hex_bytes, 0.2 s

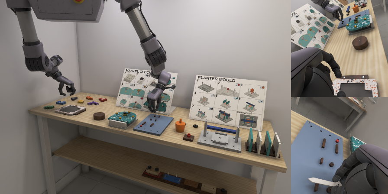R 72 454 1238, 1 100 0, -69 0 -72, 8, tips 15 35 124, 21 57 126, 5 60 125, -12 42 56, -28 39 52. L -508 396 1322, 6 99 -14, -99 4 -12, 14, tips 15 -26 109, 23 -67 110, 5 -43 74, -11 -40 66, -27 -38 59. Base. Camera 511, 1 28 96, 100 -2 0

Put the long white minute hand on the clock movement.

808802725800800800FFF8008008008008008008008008007FE80B7F07FD80B7F0800800800800800800DA9800800800800800800800800800800800800800800800800800800
